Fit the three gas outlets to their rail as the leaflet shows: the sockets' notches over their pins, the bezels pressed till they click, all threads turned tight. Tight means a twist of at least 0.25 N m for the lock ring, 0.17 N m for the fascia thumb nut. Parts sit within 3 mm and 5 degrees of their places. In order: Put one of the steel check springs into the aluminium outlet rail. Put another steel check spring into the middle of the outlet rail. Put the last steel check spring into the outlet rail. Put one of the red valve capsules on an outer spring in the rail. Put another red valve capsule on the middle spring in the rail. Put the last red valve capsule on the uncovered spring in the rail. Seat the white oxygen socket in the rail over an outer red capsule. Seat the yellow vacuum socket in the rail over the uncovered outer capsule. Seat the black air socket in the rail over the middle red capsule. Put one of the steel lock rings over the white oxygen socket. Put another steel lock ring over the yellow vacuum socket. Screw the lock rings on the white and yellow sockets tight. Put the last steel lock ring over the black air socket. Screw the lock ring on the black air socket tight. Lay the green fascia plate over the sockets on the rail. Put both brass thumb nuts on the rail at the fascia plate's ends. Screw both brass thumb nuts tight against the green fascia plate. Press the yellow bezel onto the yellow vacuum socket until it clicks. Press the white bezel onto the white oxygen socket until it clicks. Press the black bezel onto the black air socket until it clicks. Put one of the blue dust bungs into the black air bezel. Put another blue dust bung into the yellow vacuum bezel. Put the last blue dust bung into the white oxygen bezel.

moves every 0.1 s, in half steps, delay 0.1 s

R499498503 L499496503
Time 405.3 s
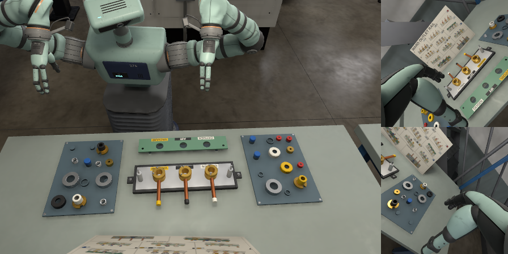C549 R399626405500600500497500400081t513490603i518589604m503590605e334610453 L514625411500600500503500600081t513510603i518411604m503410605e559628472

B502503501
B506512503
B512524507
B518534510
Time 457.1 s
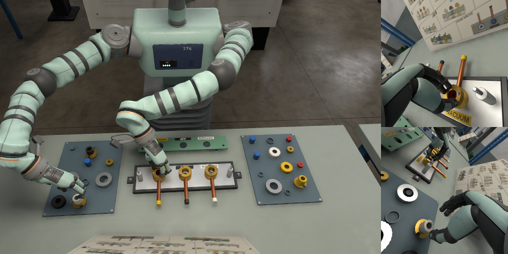C549 R421671337500600500597500477040t513513605i520566605m505566605e386634412 L479678360500600500421500561025t513480604i520444605m505443605e526620409

Lt499500500m501494500
Lt500498500i500497501
Lm501500500
Li499500500m500503500
L502494503m500504500
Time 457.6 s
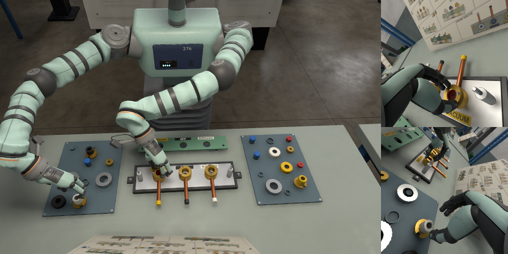C549 R421671337500600500597500477040t513513605i520566605m505566605e386634412 L479678360500600500421500561029t513480604i520440606m506437605e526620409

hold
hold
L502494503i501500500
L502482503
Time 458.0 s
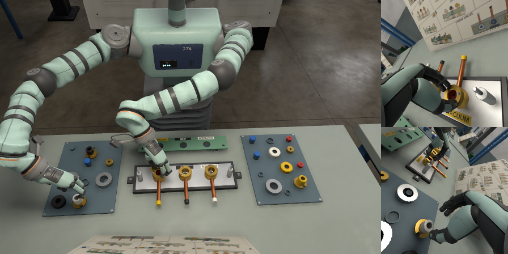C549 R421671337500600500597500477040t513513605i520566605m505566605e386634412 L479678360500600500421500561026t513480604i519441605m506441605e526620409

L507466503t500503500i500497500m500497500
L521446508i500497500
L541436517
L570452528e571436501
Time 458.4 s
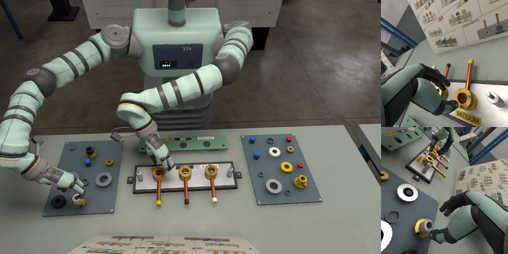C549 R421671337500600500597500477040t513513605i520566605m505566605e386633412 L483668362500600500421500561031t513482604i520439605m506438605e532612409

Re505494497 L596478535e587428508
L608492540e585430517
L608496540e591448520
L608496540
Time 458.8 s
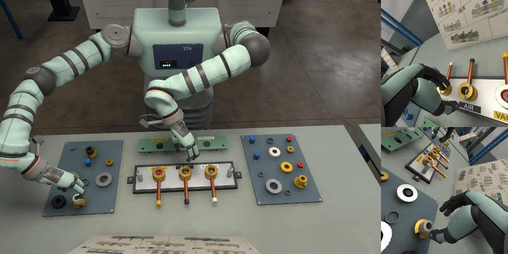C549 R421671337500600500597500477040t513513605i520566605m505566605e386632412 L505666370500600499421500561032t513483604i520439605m506438605e552597412

L608498540
L607498538
L607498538
L608498540e601502539
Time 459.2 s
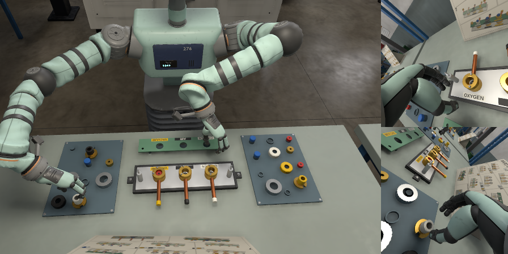C549 R421671337500600500597500477040t513513605i520566605m505566605e386633412 L525666377500600500421500561032t513483604i520439605m506438605e568593417

L608498540e602512546
L608498540
L608498540
L608498540
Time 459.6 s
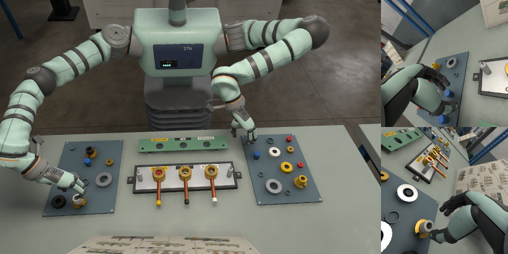C549 R421671337500600500597500477040t513513605i520566605m505566605e386632412 L551665386500600500421500561032t513483604i520439605m506438605e596595432

R502496503 L606498541
L606498541
L605498539
L605498539
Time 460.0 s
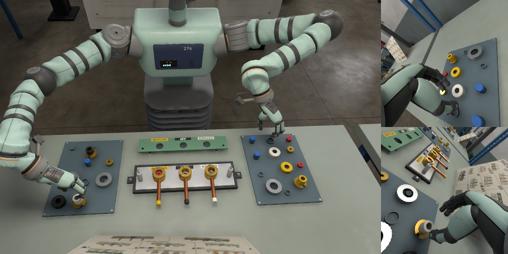C549 R421671337500600500597500477040t513513605i520566605m505566605e386632412 L574665395500600500421500561032t513483604i520439605m506438605e613601453

L603502538
L593516535500500500500
L576530529
L545536517
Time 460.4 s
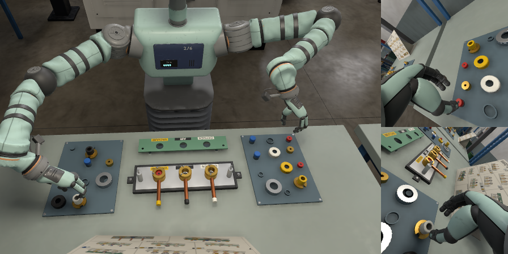C549 R421670337500600500597500477040t513513605i520566605m505566605e386632412 L593668401499600500421499561032t513483604i520439605m506438605e620607471

L516532507
L501518502
hold
hold
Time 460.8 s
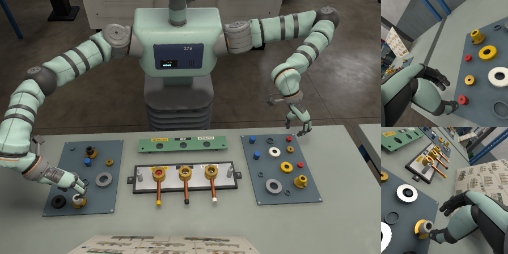C549 R421671337500600500597500477040t513513605i520566605m505566605e386633412 L597674402500600500421500561032t513483604i520439605m506438605e622609475

hold
hold
hold
L497498502
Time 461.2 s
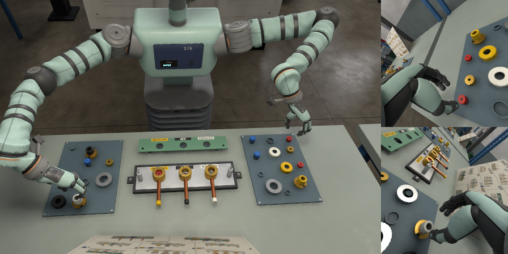C549 R421670337500600500597500477040t513513605i520566605m505566605e386632412 L597674403500600500421500561032t513483604i520439605m506438605e622609475

hold
L498496501
hold
hold
L499508503
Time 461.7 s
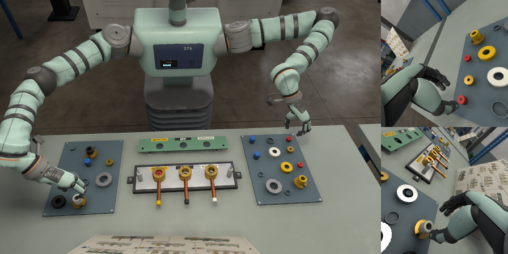C549 R421671337500600500597500477040t513513605i520566605m505566605e386632412 L596674402500600500421500561032t513483604i520439605m506438605e621609475

L499522503
L499536503
L499544503
L499536503
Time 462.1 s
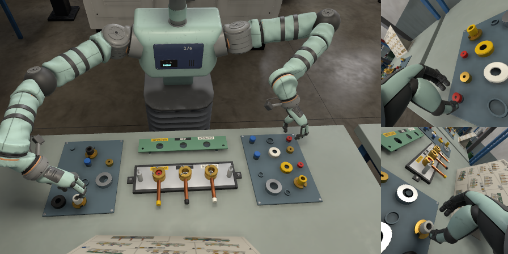C549 R421671337500600500597500477040t513513605i520566605m505566605e386633412 L596682403500600500421500561032t513483604i520439605m506438605e621610472

L499522503
R499496503 L500510504
hold
hold
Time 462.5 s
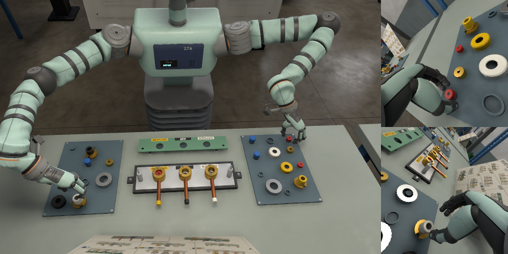C549 R421671337500600500597500477040t513513605i520566605m505566605e386632412 L596685403500600500421500561032t513483604i520439605m506438605e621610470

Lt500497500i500502500m500502500
Lt500495500i500504500m500505500
Li500504500
Lt500496500i500504500m500505500
Lt500496500i500504500m500505500
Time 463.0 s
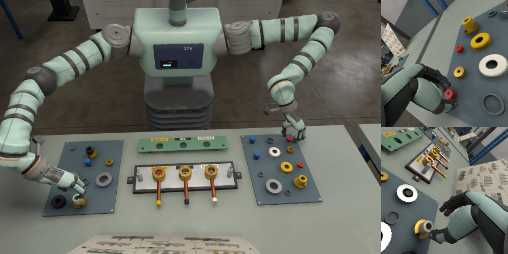C549 R421671337500600500597500477040t513513605i520566605m505566605e386632412 L596685403500600500421500561023t513478604i520443605m506443605e621610470

Li500504500m500505500
Lt500497500i500504500m500505500
Lt500497500i500505500m500505500
Lt500496500m499500500
Lt500501500i500505500m500499500
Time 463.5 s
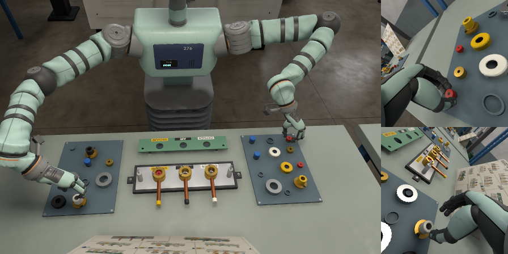C549 R421671337500600500597500477040t513513605i520566605m505566605e386632412 L596685403500600500421500561015t513475605i520448605m506448606e622610470

Lt500495498i499502499m500503498
Lt501490497i499504498m500506498
Lt501492498i499502499m500505499
Lt501492498i499503499
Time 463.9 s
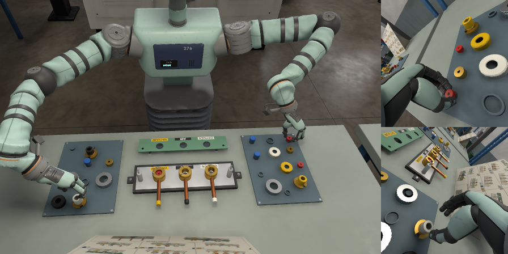C549 R421671337500600500597500477040t513513605i520566605m505566605e386632412 L596685403500600500421500561014t513474604i520448605m506448605e622610470

Lt501491498i499504499m499505498
Lt500490497i499505498
Li499506498m499506497
L498496501t500490497m500506498
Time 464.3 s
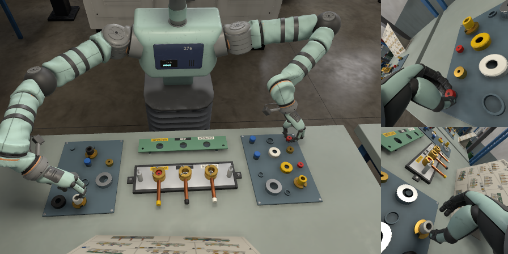C549 R421671337500600500597500477040t513513605i520566605m505566605e386632412 L596685403500600500421500561013t513474604i520448605m505449605e622610470

L500484500500498500500
L501468502
L499442503500498500500
L493420500500496500500
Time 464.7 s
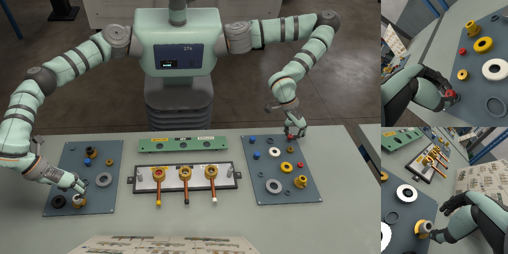C549 R421671337500600500597500477040t513513605i520566605m505566605e386632412 L596679403500600500420500560013t513474604i520449605m505449605e622609473

L470418490500496500500t501489497
L445430479502496499500t501487496i499506498m500507497
L425456468502496499500t501485496i499507498m500508497
L410482463500494500500t501485495m500508496e458468392
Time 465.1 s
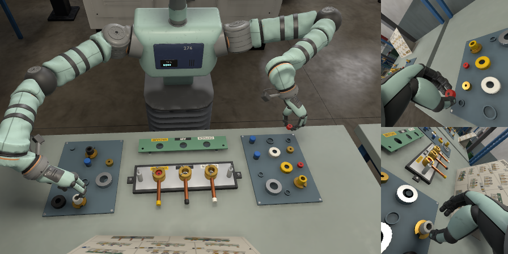C549 R421670337500600500597500477040t513513605i520566605m505566605e386632412 L588665399500600500418500558013t513474604i520449605m505449605e620607469

L405494462500494500500
L405496462500496500500
L404496465500496500500
L407496465498496501500
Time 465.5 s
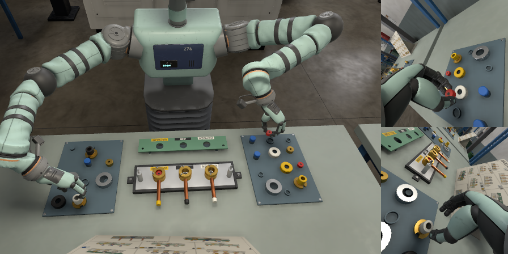C549 R421671337500600500597500477040t513513605i520566605m505566605e386633412 L565664389500600501416500554012t513473604i520449605m506449605e605598440

L407498465498496501500
L406498464498496501500
L407498463498496501500
L407496463498496501500e402486447
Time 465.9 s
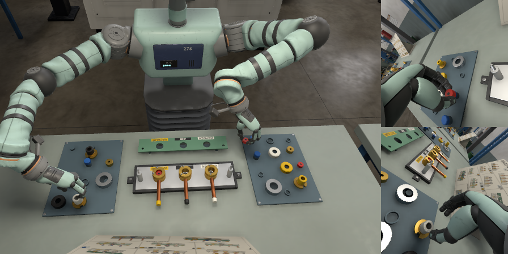C549 R421671337500600500597500477040t513513605i520566605m505566605e386633412 L546664382501600501414500551012t513473604i520449605m506449605e591595428

L407496463499496503500e396486455
L406496464499496503500e392488465
L408498464498496501500e385486476
L408498464498496501500e385494483
